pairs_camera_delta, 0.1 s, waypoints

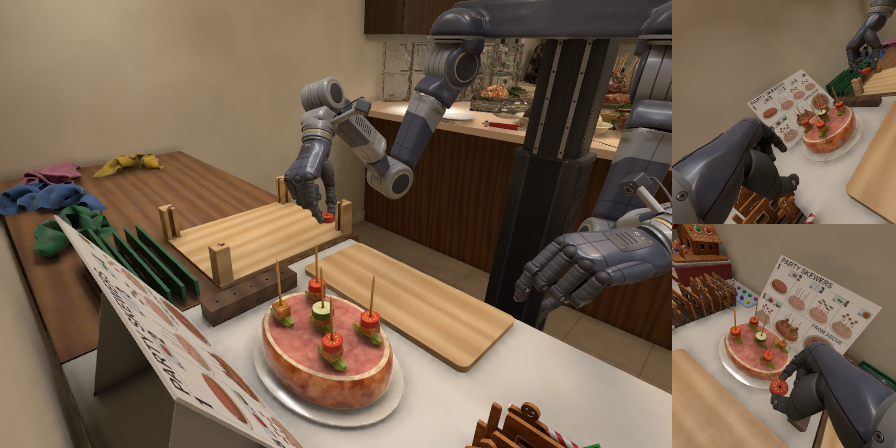R -21 -20 733, 26 93 27, -53 37 -76, 11, tips 15 27 124, 15 63 126, 6 44 68, -10 41 61, -22 40 55. L 259 95 497, -47 75 47, 87 31 38, 22, tips 15 -21 125, 15 -73 125, 6 -43 74, -10 -40 66, -21 -39 59. Base. Camera 489, 1 -90 -43

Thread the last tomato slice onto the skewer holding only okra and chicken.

R: position x=-50 y=+16 z=-81 rotation rx=-0.6 ry=-0.2 rz=+0.5 grip=-11 thumb thumb_x=+0 thumb_y=+6 thumb_z=-2 index index_x=+1 index_y=-6 index_z=-2 middle middle_x=+0 middle_y=+0 middle_z=-1 ring ring_x=+0 ring_y=+1 ring_z=-1 little little_x=+0 little_y=+0 little_z=+0 | L: position x=+1 y=+0 z=-1 rotation rx=+0.2 ry=-0.2 rz=-0.1 grip=+1 thumb thumb_x=+0 thumb_y=+0 thumb_z=+0 index index_x=+0 index_y=-1 index_z=+1 middle middle_x=+0 middle_y=+0 middle_z=+0 ring ring_x=+0 ring_y=+0 ring_z=+0 little little_x=+0 little_y=+0 little_z=+0 | base forward=+0 left=+0 turn_left=+0.0
